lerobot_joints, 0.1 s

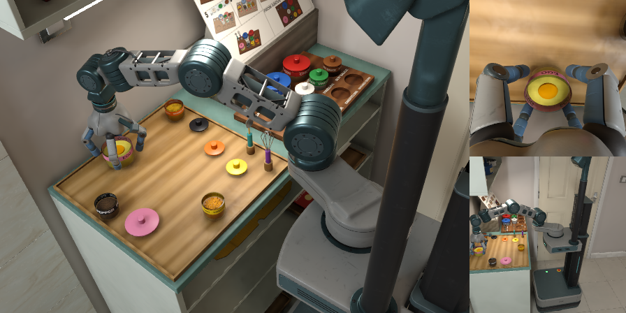R joints 21 -41 54 55 3 67 -28, 720 110 872, 7 0 -100, 71 70 5, 95, tips 0 -57 157, 57 0 158, 0 57 158, -57 0 158. Torso joints 555. Base. Camera -188 668 1838, 46 -53 -72, -80 -60 -7
{"j1.pos": 21.3, "j2.pos": -41.0, "j3.pos": 54.2, "j4.pos": 54.8, "j5.pos": 3.3, "j6.pos": 67.4, "j7.pos": -27.9, "grip.pos": 59, "thumb_x.pos": 0.0, "thumb_y.pos": -57.1, "thumb_z.pos": 157.3, "index_x.pos": 57.2, "index_y.pos": 0.0, "index_z.pos": 157.6, "middle_x.pos": 0.0, "middle_y.pos": 57.0, "middle_z.pos": 157.6, "ring_x.pos": -57.4, "ring_y.pos": 0.0, "ring_z.pos": 157.6, "t1.pos": 555.5, "forward.pos": 0.0, "left.pos": 0.0, "turn_left.pos": 0.0}

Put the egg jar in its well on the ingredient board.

{"j1.pos": 21.3, "j2.pos": -40.9, "j3.pos": 54.2, "j4.pos": 54.7, "j5.pos": 3.2, "j6.pos": 67.4, "j7.pos": -27.9, "grip.pos": 56, "thumb_x.pos": 0.0, "thumb_y.pos": -51.6, "thumb_z.pos": 157.3, "index_x.pos": 51.9, "index_y.pos": 0.0, "index_z.pos": 157.6, "middle_x.pos": 0.0, "middle_y.pos": 51.7, "middle_z.pos": 157.6, "ring_x.pos": -52.0, "ring_y.pos": 0.0, "ring_z.pos": 157.6, "t1.pos": 555.5, "forward.pos": -0.1, "left.pos": 0.0, "turn_left.pos": 0.0}
